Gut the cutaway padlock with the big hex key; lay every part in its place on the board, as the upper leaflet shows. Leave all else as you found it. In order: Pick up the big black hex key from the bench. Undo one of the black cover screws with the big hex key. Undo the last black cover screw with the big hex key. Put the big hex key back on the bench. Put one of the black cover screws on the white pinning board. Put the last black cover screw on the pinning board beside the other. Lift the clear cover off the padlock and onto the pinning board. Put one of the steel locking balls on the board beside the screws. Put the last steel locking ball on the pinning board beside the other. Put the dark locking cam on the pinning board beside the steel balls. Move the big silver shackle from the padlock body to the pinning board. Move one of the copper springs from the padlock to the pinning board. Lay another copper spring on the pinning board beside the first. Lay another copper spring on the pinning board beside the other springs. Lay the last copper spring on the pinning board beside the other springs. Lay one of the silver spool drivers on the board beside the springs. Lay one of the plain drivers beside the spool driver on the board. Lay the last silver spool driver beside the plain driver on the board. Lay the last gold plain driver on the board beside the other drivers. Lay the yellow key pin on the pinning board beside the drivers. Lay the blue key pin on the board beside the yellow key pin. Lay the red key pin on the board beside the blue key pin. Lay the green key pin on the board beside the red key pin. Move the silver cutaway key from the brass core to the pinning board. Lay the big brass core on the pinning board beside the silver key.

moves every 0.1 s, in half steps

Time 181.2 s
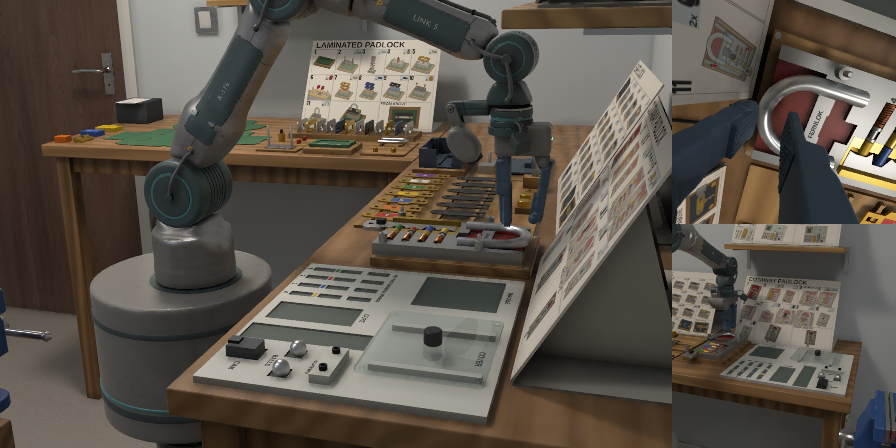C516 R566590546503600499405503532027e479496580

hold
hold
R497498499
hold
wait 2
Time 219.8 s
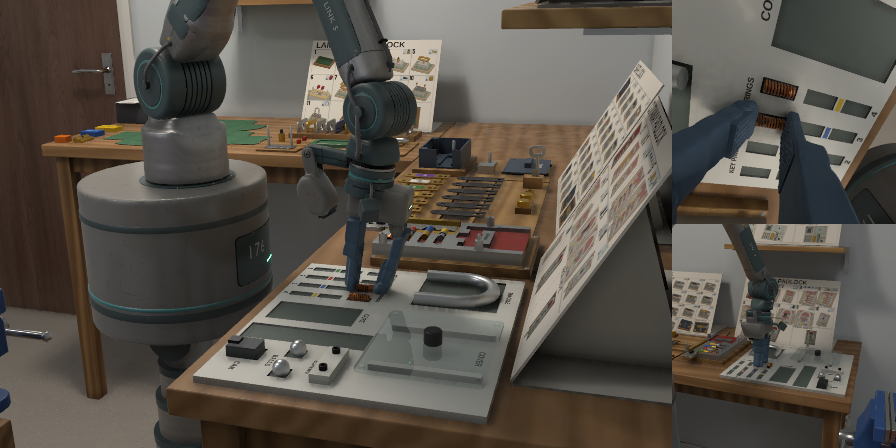C516 R503601513486599505407485532033e475458549

hold
hold
hold
R497490503
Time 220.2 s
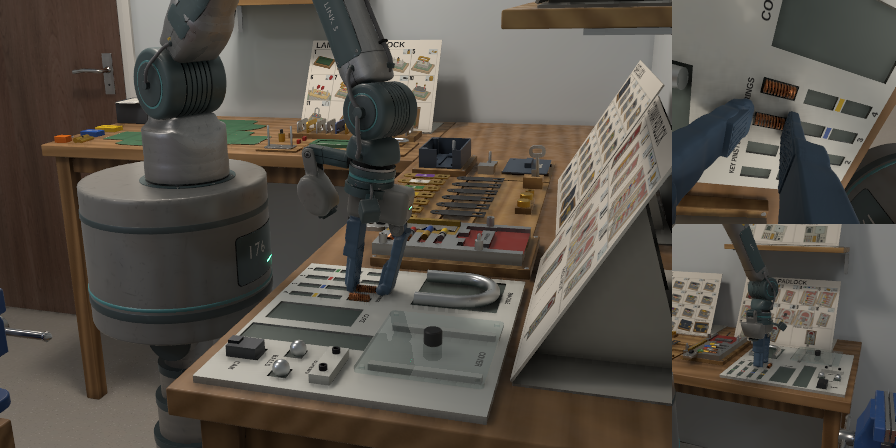C516 R503602513486599505407485533031e475458549

R497478503
R497474503
hold
hold
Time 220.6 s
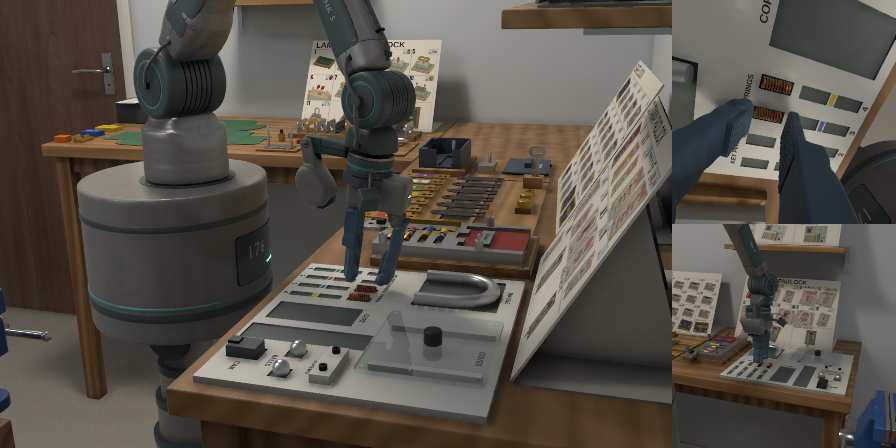C516 R503598513486599505407485533032e474456551

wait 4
R499496503
hold
hold
hold
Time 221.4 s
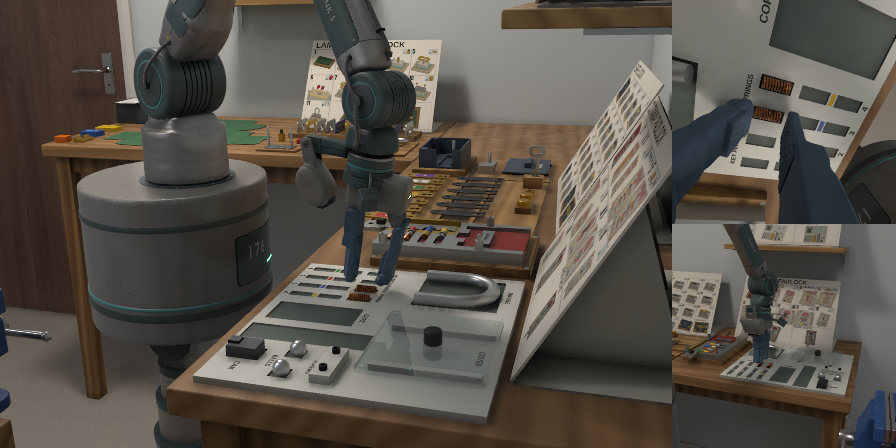C516 R503598513486599505407485533032e474456551

R500464506500500500481
R503436516
R517444543501500502500
R533474571501500504500
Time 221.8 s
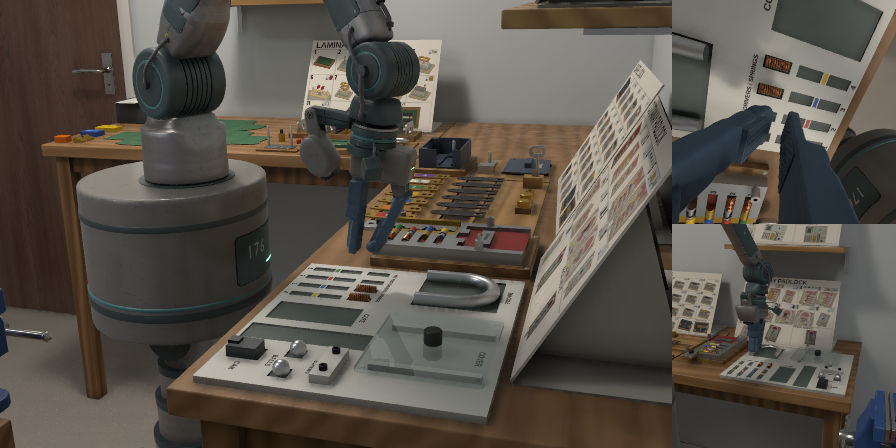C516 R505588519485599505407484533013e471451557

R544490584502500506500
R542494587502500506500
R540496588504500505500
R540496588504500505500
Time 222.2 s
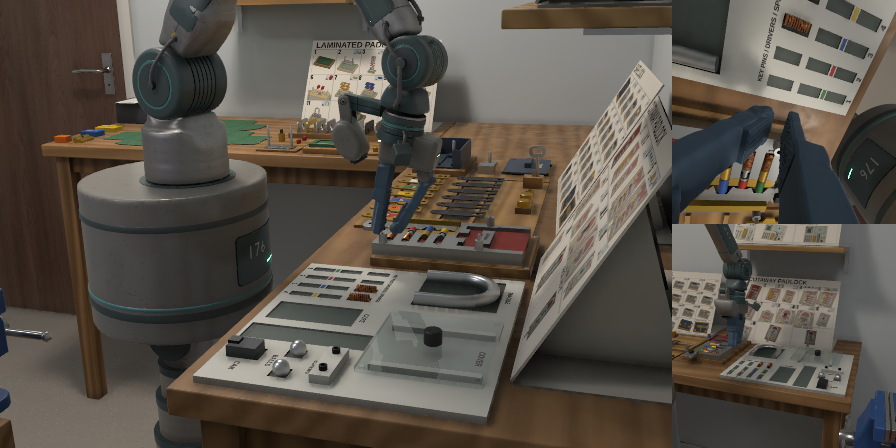C516 R515587537480598506408480532013e476450566

R542498587504500505500
R538504582503500503500
R525520555
R508532525
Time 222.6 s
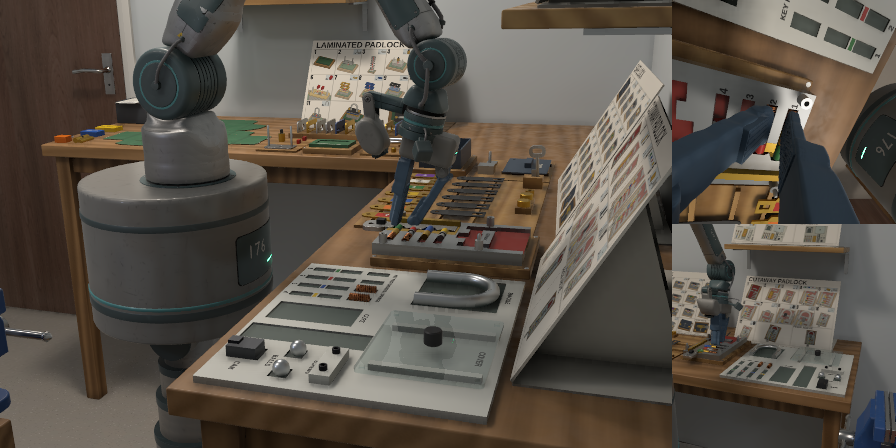C516 R522590551478597507408477532013e482451573

R502524506
hold
hold
R497498503
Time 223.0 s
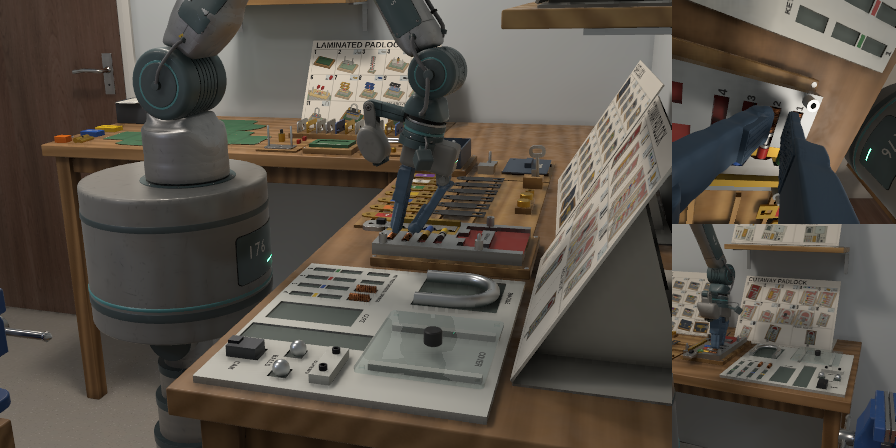C516 R522593552478597507408477532013e484453572

R498500501
R497506499
R497512499
R497512499
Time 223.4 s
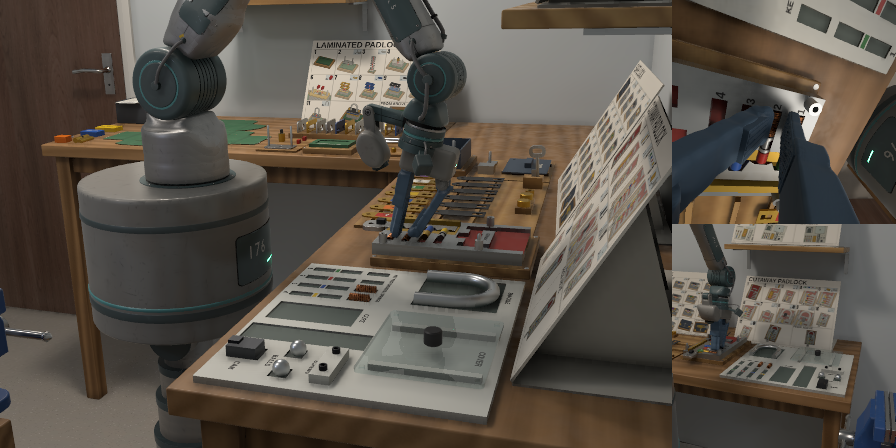C516 R522595551478597508408477532013e485454572

R500508500
R504502499
R506500500
R506500500500500500500
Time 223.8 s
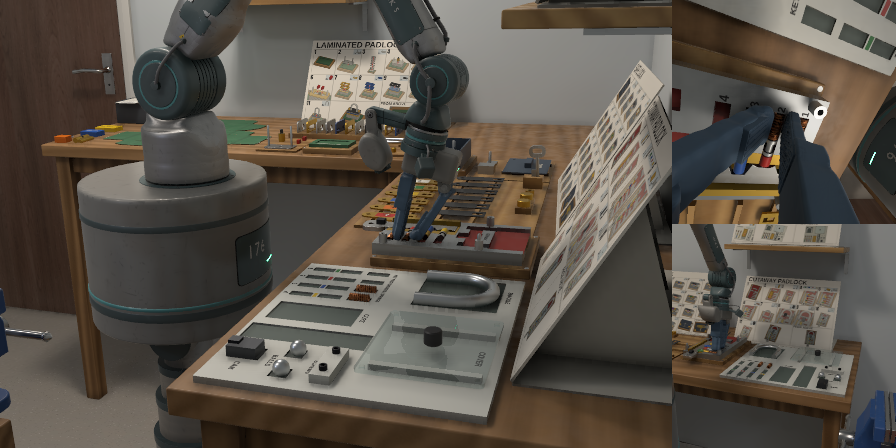C516 R523595551478597508408477532013e486455571

hold
R502500499
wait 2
R502498499
R502496499
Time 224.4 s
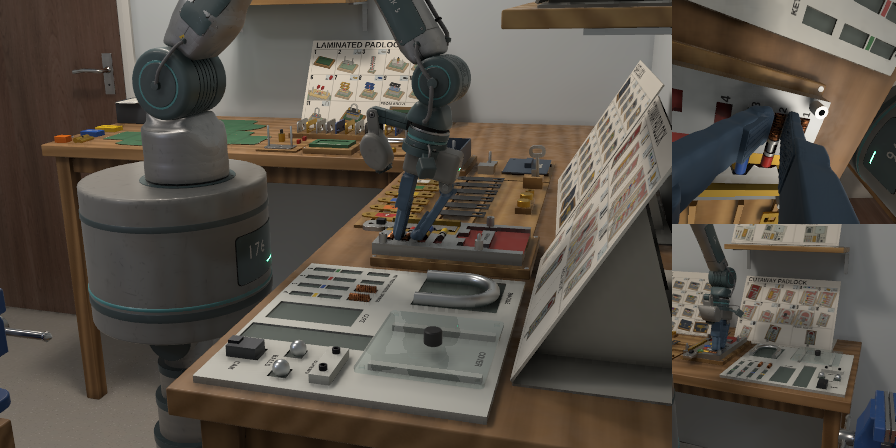C516 R523595551478597508408476532013e487455571

R500492500
R500490500
R501490502
R503492501
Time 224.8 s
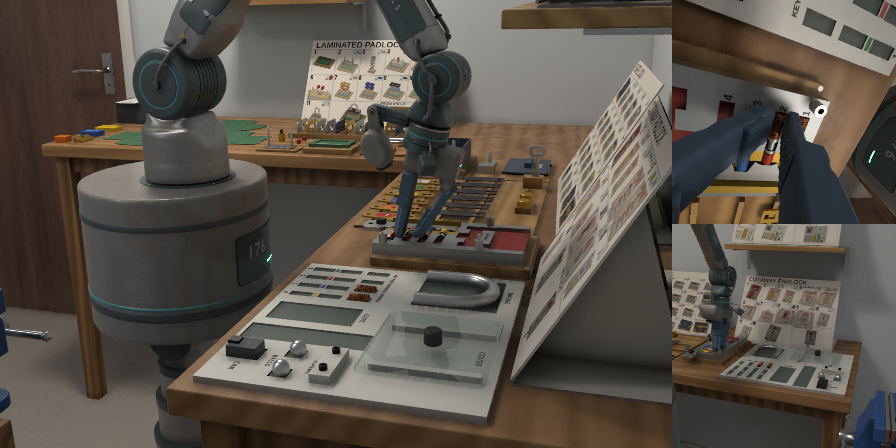C516 R523594551478597508408477532013e486454571

R502492499
R504494499
R506494498499500498500
R508496497498500494500
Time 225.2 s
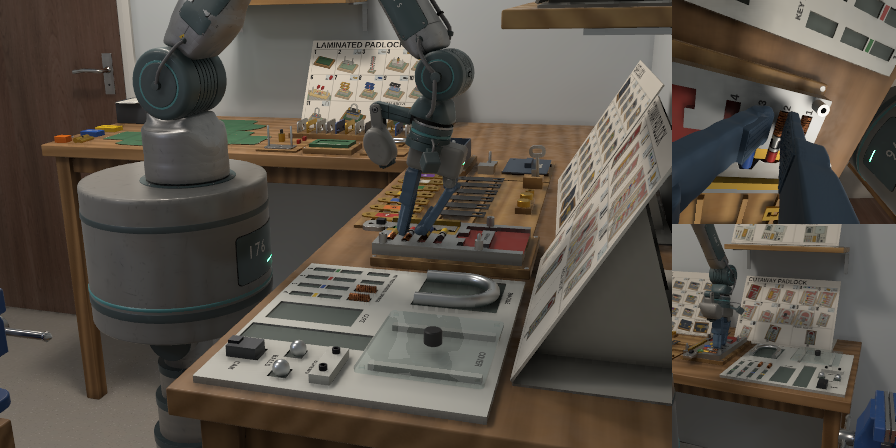C516 R525593550479597508408477532013e486454571

R508496497496500487500
R508498497493500479500
R510496499492500475500
R510496499492500477500
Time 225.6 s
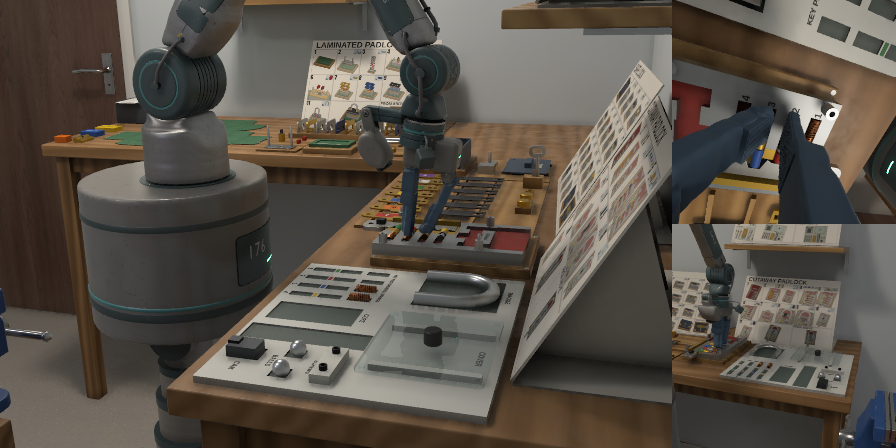C516 R527593549492600503406491533013e482451573

R508498497496500487500
R504498499
R504498499
hold
